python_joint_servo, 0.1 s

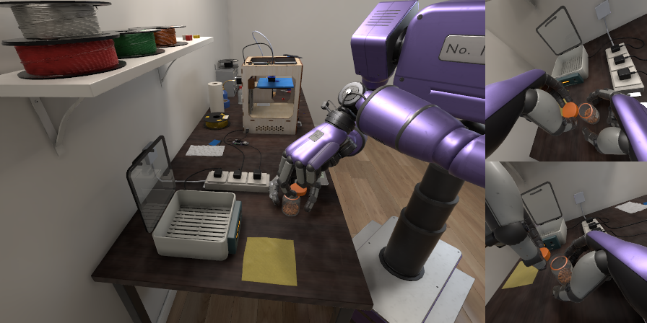R joints -32 12 -11 138 -32 -48 107, 539 -328 780, 71 41 -57, 50 -87 0, 95, tips 26 22 217, 42 143 220, 11 143 219, -17 70 115, -38 70 100. L joints 77 -11 -90 97 36 -95 88, 558 -289 891, 1 0 -100, -96 26 -1, 47, tips 28 -44 217, 42 -118 220, 11 -116 219, -18 -75 98, -38 -74 89. Torso joints 462. Camera 1119 126 1420, -51 -68 -53, -79 62 -3
right.servo_j([-0.552, 0.217, -0.183, 2.407, -0.555, -0.834, 1.874])
right.gripper.move(0.095)
right.move_thumb(0.026, 0.022, 0.217)
right.move_index(0.042, 0.143, 0.220)
right.move_middle(0.011, 0.143, 0.219)
right.move_ring(-0.017, 0.070, 0.115)
right.move_little(-0.038, 0.070, 0.100)
left.servo_j([1.339, -0.186, -1.572, 1.688, 0.630, -1.657, 1.535])
left.gripper.move(0.047)
left.move_thumb(0.028, -0.044, 0.217)
left.move_index(0.042, -0.118, 0.220)
left.move_middle(0.011, -0.116, 0.219)
left.move_ring(-0.018, -0.075, 0.098)
left.move_little(-0.038, -0.074, 0.089)
torso.move(0.462)

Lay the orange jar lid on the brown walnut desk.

right.servo_j([-0.551, 0.222, -0.183, 2.412, -0.546, -0.842, 1.870])
right.gripper.move(0.094)
right.move_index(0.042, 0.142, 0.220)
right.move_middle(0.011, 0.142, 0.219)
right.move_little(-0.037, 0.070, 0.102)
left.servo_j([1.350, -0.079, -1.567, 1.767, 0.663, -1.543, 1.403])
left.gripper.move(0.033)
left.move_thumb(0.031, -0.079, 0.207)
left.move_index(0.040, -0.099, 0.215)
left.move_middle(0.010, -0.102, 0.214)
left.move_ring(-0.017, -0.075, 0.098)
